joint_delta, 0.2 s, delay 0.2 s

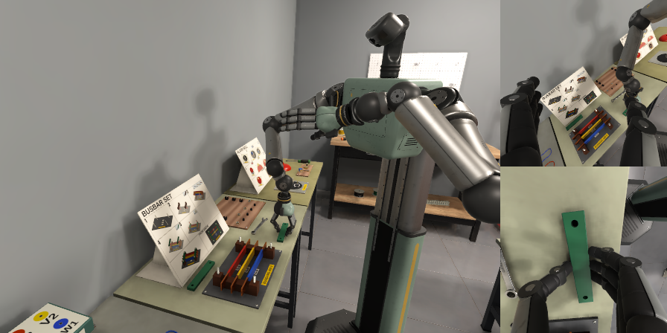R joints 57 47 -105 109 -58 -31 4, 331 -213 858, -4 2 -100, -78 62 4, 24, tips 0 -26 144, 23 15 146, 0 16 146, -23 17 146. L joints 42 52 -14 144 -65 0 162, 434 48 1381, 37 -85 -37, -88 -21 -42, 126, tips 0 76 145, 23 -74 147, 0 -74 147, -23 -74 147. Torso joints 933. Base. Camera 906 837 1548, -34 -89 -31, -93 36 1

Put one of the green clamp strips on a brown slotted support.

R502501502503496507502484t500516495i500492498m500492498r500493497 L501500500500500500501500 B500500500
